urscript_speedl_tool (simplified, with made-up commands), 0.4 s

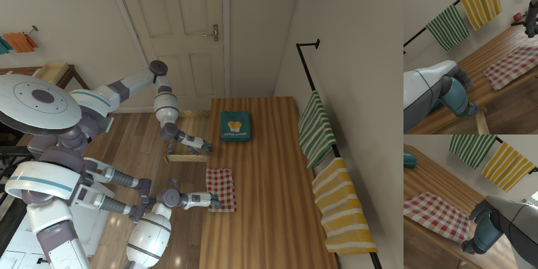R -88 1026 297, 22 98 1, 98 -22 0, 65, tips 21 16 153, 30 101 155, 6 101 155. L -118 1025 605, 25 97 -3, -96 25 9, 52, tips 22 -23 153, 30 -95 155, 6 -96 154. Base. Camera 1886, -10 81 58, 99 12 0

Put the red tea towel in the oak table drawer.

right: speedl(in_tool([0.012, -0.043, 0.052, -0.29, 0.02, -0.04]), a=5)
right: rq_move(103)
right: set_thumb([0.000, -0.007, 0.000])
right: set_index([0.000, 0.006, 0.000])
right: set_middle([0.000, 0.006, 0.000])
left: speedl(in_tool([0.159, -0.051, 0.048, 0.27, 0.03, 0.12]), a=5)
left: rq_move(143)
left: set_thumb([0.000, 0.004, 0.000])
left: set_index([0.000, 0.000, 0.000])
left: set_middle([0.000, 0.003, 0.000])
set_base([0.000, 0.000, 0.000])
